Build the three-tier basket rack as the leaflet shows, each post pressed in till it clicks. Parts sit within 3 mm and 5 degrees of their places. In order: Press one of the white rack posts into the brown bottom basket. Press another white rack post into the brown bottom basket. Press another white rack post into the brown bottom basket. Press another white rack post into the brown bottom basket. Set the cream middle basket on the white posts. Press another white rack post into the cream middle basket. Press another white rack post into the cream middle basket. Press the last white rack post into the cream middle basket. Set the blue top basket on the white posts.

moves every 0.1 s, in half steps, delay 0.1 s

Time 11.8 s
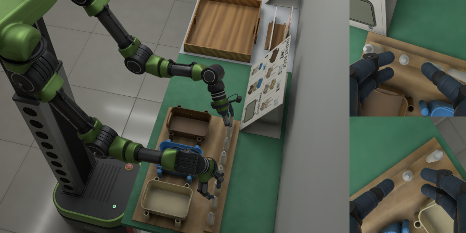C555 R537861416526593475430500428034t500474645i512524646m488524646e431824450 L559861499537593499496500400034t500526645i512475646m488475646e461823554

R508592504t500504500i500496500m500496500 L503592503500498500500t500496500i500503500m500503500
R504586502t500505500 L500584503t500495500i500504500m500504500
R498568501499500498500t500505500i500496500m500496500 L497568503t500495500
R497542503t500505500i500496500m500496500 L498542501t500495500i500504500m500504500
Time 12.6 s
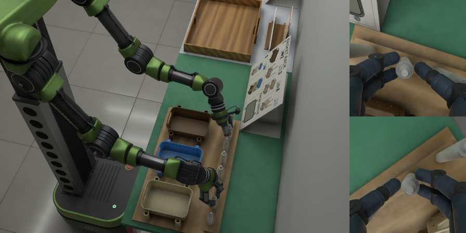C555 R539880417526593475430500428017t500483645i512517646m488517646e431824450 L560880499537593499497500400018t500517645i512482646m488482646e461823554

Rt500505500i500496500m500496500 Lt500495500i500504500m500504500
Rt500500499i500498500m500495500 Lt500499500i500504500m500504500
Rt500510495i500493497m500493497 Lt500495498i500503499m500503499
Rt500520490i500485494m500486494 Lt500484492i500511495m500511495
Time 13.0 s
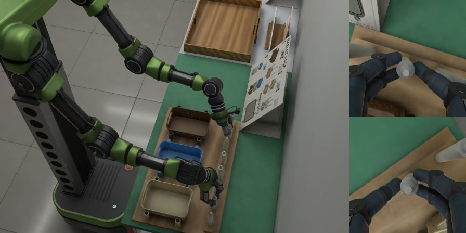C555 R539880417526593475430500428013t500485646i512515647m488515647e431824450 L560880499537593499497500400013t500514646i512484647m488485647e461823554

R498492501t500522489i500484493m500485493 L497494503t500475486i500518492m500518492
R498464501t500518491i500486494m500486494 L497474503t500474485i500520491m500520491
R497434505500498500500t500517492 L497450503i500520491m500520491
R485414531500494500500 L490424506t500476487
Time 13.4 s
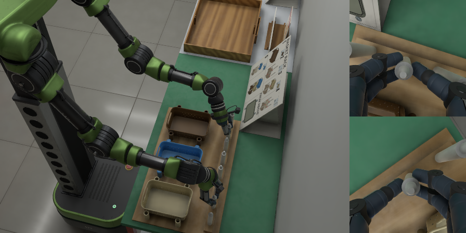C555 R539878417526593475430500428009t500488644i512514646m488514646e431824450 L559879500537593499497500400009t500511644i512485646m488485646e460823554

R468414564500488500500t500518491i500484493m500485493 L478412514
R450434595498482501500t500519491i500483493m500484493 L454418529
R439454614500478503500t500522489i500481492m500482492 L434432543501498502500
R436472625500474503500t500524487i500479490m500480490 L417452554503496503500
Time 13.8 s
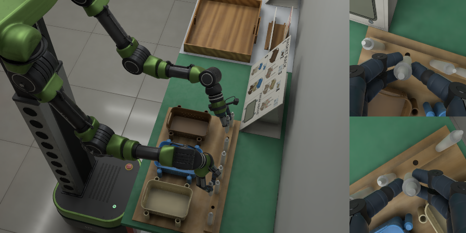C555 R534865427528593476436499423009t500488644i512514646m488514646e427827454 L555865502537593499497500400008t500511644i512485646m488485646e458825555

R435482628500472503500 L411464559503494503500
R434490629500470503500 L410476561503492503500
R434494629498470504500m500479490 L408484562504492505500
R433496628500468506500 L407490560504492505500
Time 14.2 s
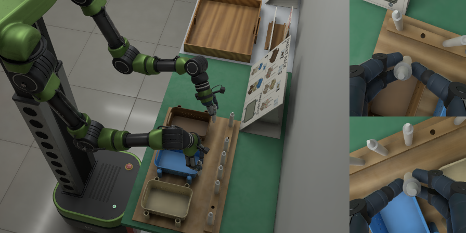C555 R523862449530593480449498414008t500489644i512514646m488514646e417832461 L541859512536593501500501400008t500511644i512485646m488485646e446831561

R434496627500468503500 L407496563504492505500
R431498626501468504500 L408500565504492505500
R431498626500470503500 L408502568504492505500
R431500626500470503500 L409506566503494503500
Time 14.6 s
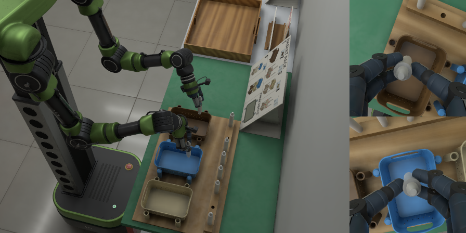C555 R512861471531594485466497406008t500489644i512514646m488514646e407835466 L525858523534594504505503400008t500511644i512485646m488485646e432836568

R433502625500472503500 L412510567
R433504619501474504500 L418514561501498502500
R437504611501478504500 L427518556
R447510592501484502500 L442522546t500478488i500521490m500521490
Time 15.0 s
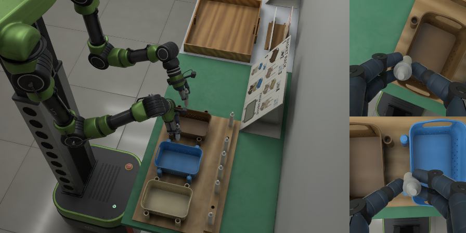C555 R501862492532594490482495402008t500489644i512514646m488514646e400837469 L511860534533594506507504400008t500511644i512485646m488485646e417837574

R459514569501488502500 L459524535
R474512540 L476518518
Rt500523488
L496502501
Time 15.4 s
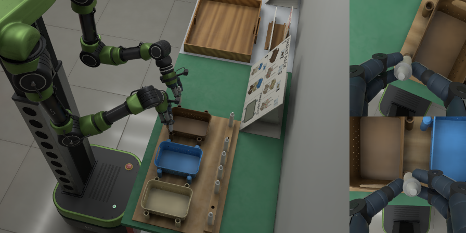C555 R495863504532594492488495401008t500489644i512514646m488514646e396837470 L504864540532594506507504400008t500511644i512486646m488485646e406837577

hold
hold
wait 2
R497500500
R497500500
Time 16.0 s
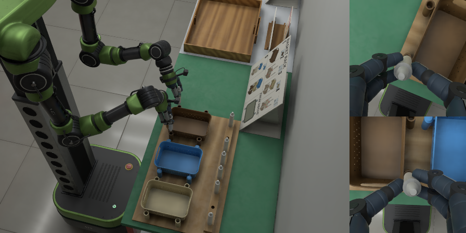C555 R494864504531595492488496401008t500489644i512514646m488514646e395837470 L504864540532594506507504400008t500511644i512486646m488485646e406837577

hold
hold
R498516501499500498500 L500518497503500500500
R498536501497500500500 L500536497504500502500
R498550501 L500550497
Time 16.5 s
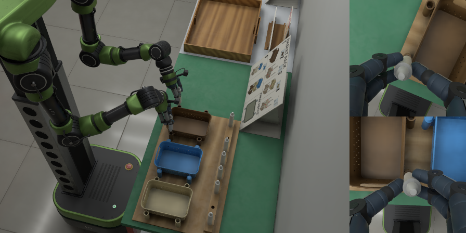C555 R494865504532595492488495401008t500489644i512514646m488514646e395837470 L504865540532594507507505400008t500511644i512486646m488485646e406837577

R498548501 L499548498
R497532500t500522489i500478490 L499532498
R497516500 L497516500
hold
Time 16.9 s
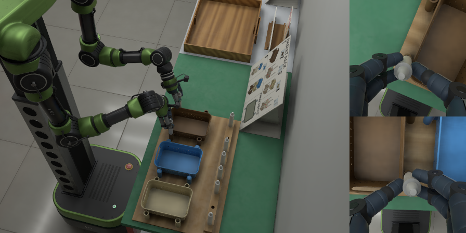C555 R494873504531595491488494401008t500489644i512514646m488514646e393837470 L504873540531595508507506400008t500511644i512486646m488485646e405837578

hold
hold
R497506500 L498508501
R497514500 L497516500
R497520500 L497520500
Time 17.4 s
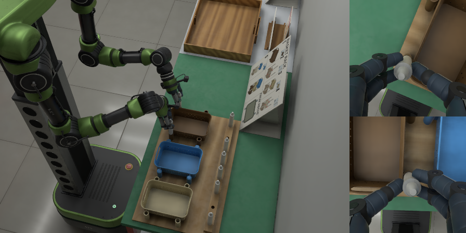C555 R495873504531595491488495401008t500489644i512514646m488514646e393837470 L504873540531595508507506400008t500511644i512486646m488485646e405837578

R497522500 L497522500t500478489
R497524500 L498524501501500502500
hold
Rt500524487i500480491m500480491 L500520500t500476487i500519492m500520492
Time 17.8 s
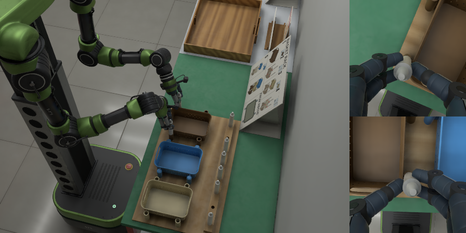C555 R494874504533594491488495401008t500489644i512514646m488514646e393837470 L504874540532594508507506400008t500510644i512486645m488485645e405837578

R499520498
hold
hold
R499506498t500513494i500488496m500488496 L498506501t500487494i500511496m500512496
R499496498t500501500i500499500m500499500 L498496501t500499500i500501500m500501500
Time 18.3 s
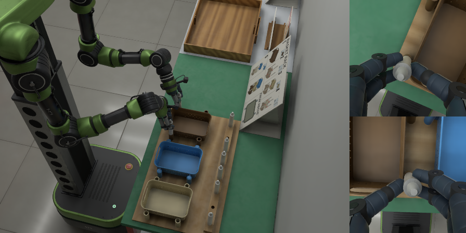C555 R494874504533594491488495401008t500489643i512514646m488514646e393837470 L504874539532594509507507400008t500510643i512485645m488485645e405837578

R499494498t500499500i500501500m500501500 L501494502t500501500i500499500m500499500
Rt500498500i500502500m500503500 Lt500502500i500498500m500498500
R497496500t500497500i500503500m500504500 Lt500503500i500497500m500497500
Rt500493500i500506500m500506500 Lt500507500i500495500m500494500
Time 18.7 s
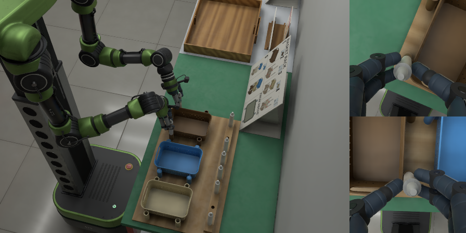C555 R495874504531595491488494401013t500486644i512517646m488516646e393837470 L505874540531595508507507400013t500513644i512483646m488482646e405837578

Rt500491501i500507500m500506500 Lt500510501i500494500m500494500
Ri500504500m500504500 Li500497500m500497500
Rt500496501 L497500500t500505501
R500500500 Lt500502501m500500501
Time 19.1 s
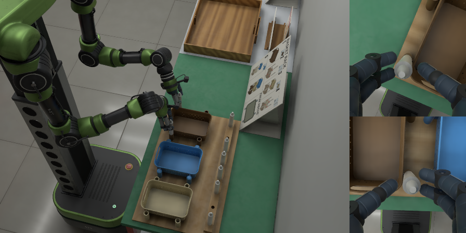C555 R494873504531595491488495401028t500478645i512523646m488522646e393837470 L504873540531595508507507400028t500522645i512478646m488477646e405837578

R500500500
Li500500501
hold
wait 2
R500472500t500497500i500502500m500502500 L499470498t500503500i500497500m500498500
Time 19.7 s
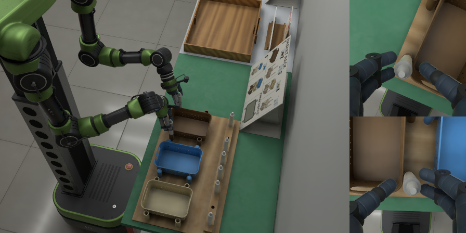C555 R495873504531595491488495401029t500477645i512523646m488523646e393837470 L504874540531595508507507400029t500523645i512478647m488477647e405837578

R505446496 L502442499
R530436480500506497500i500502500 L520416496
R560448460500514497500 L545412491
R587468442502522496500 L578434484
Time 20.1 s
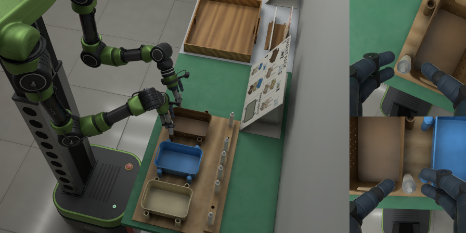C555 R497866502532594491487495401033t500474645i512524646m488524646e396837470 L506864539531595508507506400034t500526645i512475647m488475647e407837577

R602480435503526495500 L603462473
R606488434503530495500 L618490466
R605490432502530493500 L621502460
R605490432502530493500 L618508457
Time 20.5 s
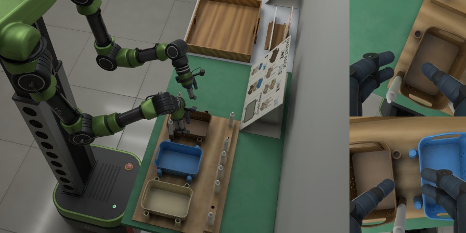C555 R515862491532594488472497404034t500474645i512525646m488524646e408835471 L524858535531595509507507400034t500526645i512475647m488475647e426837571

R602492432502526493500 L616510454497500497500
R603494433502520493500 L615510450494500492500
R603498433 L614510448489500491500
R600500436500506497500 L608510448489500491500
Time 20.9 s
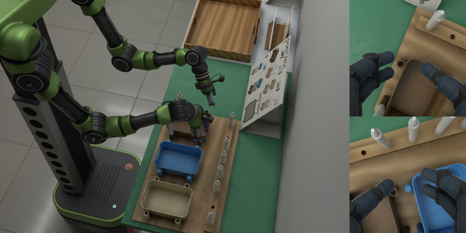C555 R533861480533593484458499409034t500474645i512525646m488525646e421831470 L544860527532594507507505400034t500526645i512475647m488475647e444832566

R593500440 L599510450491500492500
R575504449 L582510457
R557506462 L562512465
R532506476 L534508479
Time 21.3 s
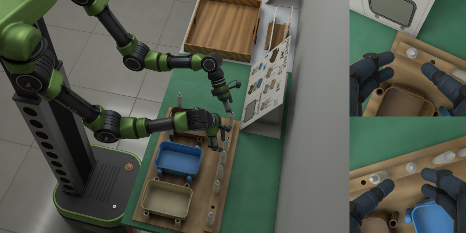C555 R549862470533593484456500410034t500474645i512525646m488525646e435824467 L561862518535594503508500400034t500526645i512475647m488475647e457826561

hold
hold
hold
hold
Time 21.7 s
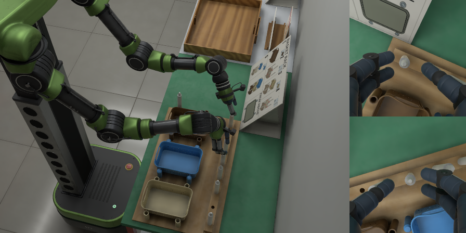C555 R552863467534593483456500410034t500474645i512525646m488525646e439822465 L564863516536593503507500400034t500526645i512475647m488475647e461824559

R498522501500498500500 L499524498
R498548501 L499548498
R498570501 L497570500
R498576501t500503500i500496500m500496500 L496576501500502497500t500496500i500505500m500505500
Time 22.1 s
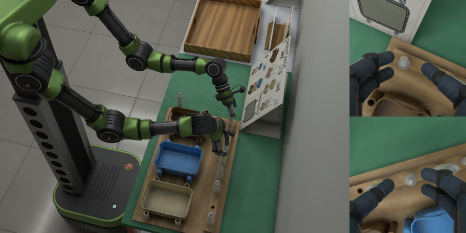C555 R552868468534593484457500410034t500474645i512525646m488525646e439822465 L564868516536593503507500400034t500526645i512475647m488475647e461824559

R498568501t500504500i500495500 L496570501t500495500i500506500m500506500
R496556501t500504500m500496500 L496556501t500495500i500506500
R496534501t500504500i500495500m500496500 L497534500500500500500t500495500i500506500m500506500
Rt500504500i500495500m500496500 Lt500495500i500506500m500506500
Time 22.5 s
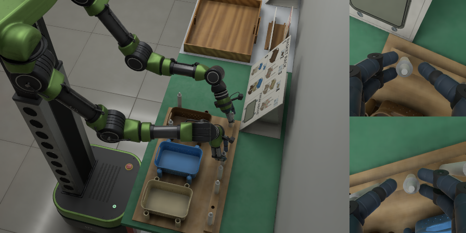C555 R552879468533593484457500410026t500478645i512520646m488521646e439822465 L564879516537593502507500400024t500522645i512480647m488480647e460825560

Rt500504500i500495500m500496500 Lt500495500i500506500m500506500
Rt500504500i500495500m500496500 Lt500495500i500506500m500506500
Rt500504500i500495500m500496500 Lt500495500i500506500m500506500
Rt500504500i500495500m500496500 Lt500499500i500502500m500501500
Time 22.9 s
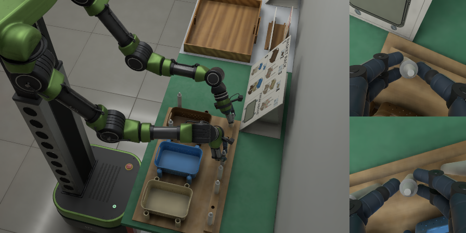C555 R552881468534593484457500410016t500483645i512515647m488516646e439822465 L564881516536593503507500400013t500517646i512486647m488486647e460824560

Rt500504500i500495500m500496500 Lt500490495i500509496m500508496
Rt500501500i500499500m500499500 Lt500479489i500516492m500516492
Rt500510496i500492497m500492497 Lt500473485i500522489m500522489
R497494500t500520489i500484492m500485493 L498494501i500522489
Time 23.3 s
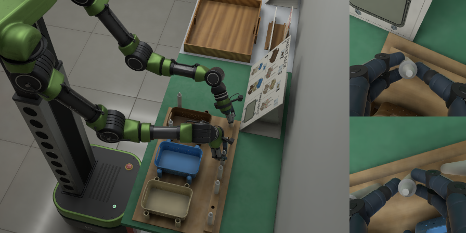C555 R552880468534593484457500410013t500484646i512513647m488514647e439822465 L564881516536593503507500400009t500514644i512488647m488488646e460824560

R499474498t500527485i500479489m500479490 L499474498
R497448503t500525486 L496452501t500476487
R483426517500496500500t500524487m500478490 L482430507
R466420537501492502500 L465422517
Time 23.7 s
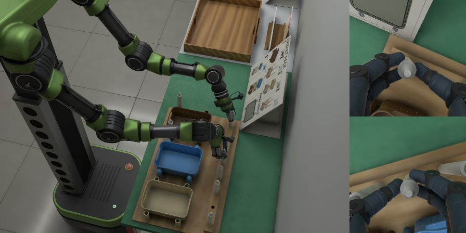C555 R552876468534593484457500410008t500488644i512511646m488514646e438822465 L564876516536593503507500400008t500513644i512488647m488488646e460824560

R444432561500488503500t500523488i500480490 L442426531
R430446575498484504500 L423438542503498503500
R422460584497482505500 L412450548505496506500
R421466586497482505500 L408462549506494508500t500477488i500523488
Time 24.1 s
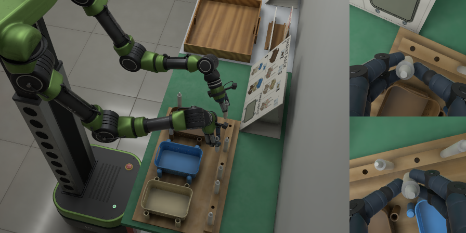C555 R543865478534593486464499407007t500488643i512511646m488514646e433825468 L554864522536593503507501400008t500513643i512487647m488488646e453828562

R424476583497484505500 L412476548506494508500
R430488575497486505500 L420492544506496508500
R445506559498488504500 L439512533
R463520539 L457524521
